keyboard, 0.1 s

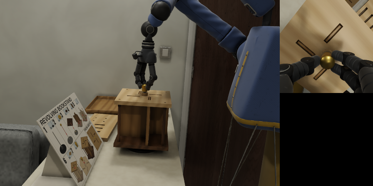R 37 260 1233, -2 100 0, -57 -1 82, 20, tips 0 -23 176, 15 20 178, -15 20 178. Base. Camera 581, 1 24 97, 100 -4 0

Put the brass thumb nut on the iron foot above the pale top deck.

> e11 x15
